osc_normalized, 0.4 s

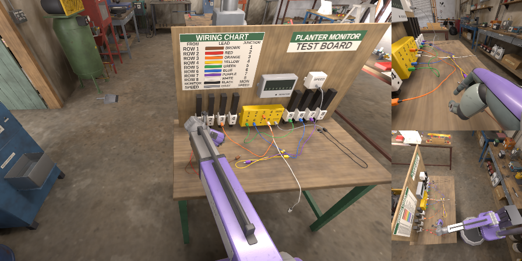R 714 -116 978, 48 -32 -82, -62 -78 -5, 2, tips 15 33 122, 16 63 122, 6 36 86, -9 31 78, -18 32 70. Base. Camera 38 155 1692, 72 -14 -67, -19 -98 0

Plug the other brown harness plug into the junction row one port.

[-0.468, -0.254, -0.123, -0.055, -0.004, -0.301, 1.00, 0.000, 0.007, 0.000, -0.002, 0.005, 0.002, 0.000, 0.000, 0.000, 0.000, 0.000, 0.000, 0.000, 0.000, 0.000, 0.000, 0.000, 0.000]
